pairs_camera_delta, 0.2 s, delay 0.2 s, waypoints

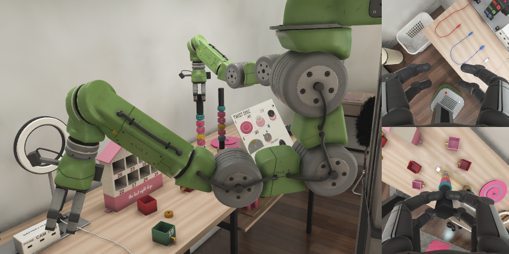R 41 -117 1524, 4 96 28, 5 -29 96, 4, tips 18 -11 131, 18 8 131, -18 8 131, -18 -9 131. L -256 191 669, -30 93 22, -18 -28 94, 52, tips 18 34 133, 18 -33 133, -18 -34 133, -18 34 133. Base. Camera 674, -4 -96 -29

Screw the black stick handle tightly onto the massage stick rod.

R: position x=+0 y=+0 z=+0 rotation rx=+0.0 ry=-5.1 rz=-1.4 grip=+3 thumb thumb_x=+0 thumb_y=-2 thumb_z=+0 index index_x=+0 index_y=+1 index_z=+0 middle middle_x=+0 middle_y=+2 middle_z=+0 ring ring_x=+0 ring_y=-1 ring_z=+0 | L: position x=+0 y=+0 z=+0 rotation rx=+0.3 ry=+0.0 rz=+0.3 grip=-1 thumb thumb_x=+0 thumb_y=+0 thumb_z=+0 index index_x=+0 index_y=+0 index_z=+0 middle middle_x=+0 middle_y=+0 middle_z=+0 ring ring_x=+0 ring_y=+1 ring_z=+0 | base forward=+0 left=+0 turn_left=+0.0
